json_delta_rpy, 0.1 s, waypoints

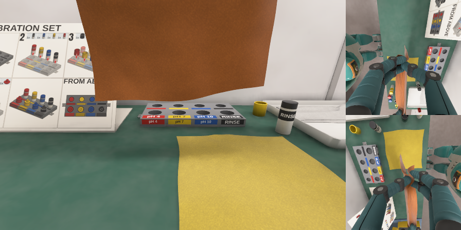R 430 -95 1144, 0 0 -100, -100 3 0, 0, tips 0 7 140, 12 21 146, -12 20 146. L 418 104 1143, 0 1 -100, 100 -3 0, 0, tips 0 4 141, 12 -2 144, -12 -4 145. Base. Head 0 20. Camera 195 1 1002, 94 0 -34, 0 -100 0

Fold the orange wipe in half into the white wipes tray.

{"right": {"position": {"x": 0.5, "y": -1.0, "z": -0.2}, "rotation": {"roll": 0.1, "pitch": 0.0, "yaw": 0.0}, "thumb": {"thumb_x": 0.0, "thumb_y": 19.0, "thumb_z": -14.7}, "index": {"index_x": 0.0, "index_y": -23.6, "index_z": -9.3}, "middle": {"middle_x": 0.0, "middle_y": -21.5, "middle_z": -8.5}}, "left": {"position": {"x": 0.2, "y": -0.3, "z": -0.1}, "rotation": {"roll": 0.1, "pitch": 0.1, "yaw": 0.0}, "thumb": {"thumb_x": 0.0, "thumb_y": -19.3, "thumb_z": -12.4}, "index": {"index_x": 0.0, "index_y": 18.7, "index_z": -10.9}, "middle": {"middle_x": 0.0, "middle_y": 20.9, "middle_z": -12.0}}, "base": {"forward": 4.3, "left": -31.7, "turn_left": 0.0}, "head": {"pan": 0.4, "tilt": 0.0}}
